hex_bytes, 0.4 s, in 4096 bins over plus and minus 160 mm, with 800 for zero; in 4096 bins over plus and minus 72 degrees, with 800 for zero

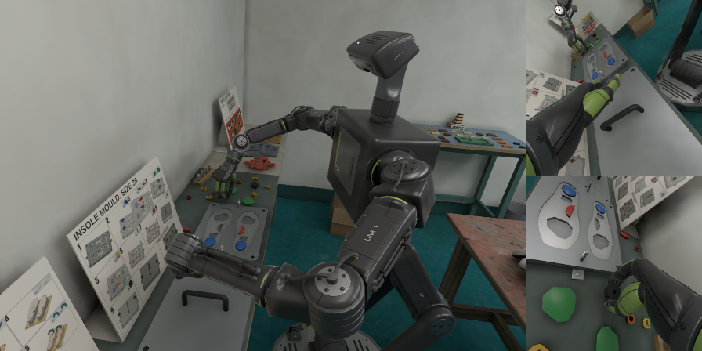R -117 663 1171, 0 100 1, -57 0 -82, 26, tips 15 25 124, 24 64 125, 6 67 125, -10 42 57, -22 42 52. L -102 616 610, 0 100 1, -12 1 -99, 0, tips 65 -95 79, 23 -80 105, 5 -84 111, -13 -78 106, -31 -68 91. Base. Camera 699, 2 44 90, 100 -5 0

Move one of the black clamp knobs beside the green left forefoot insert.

8017F4894800800800E128008008008008008008008008008008008008008008007FB800803800800800FFF800800800800800800800800800800800800800800800800800800
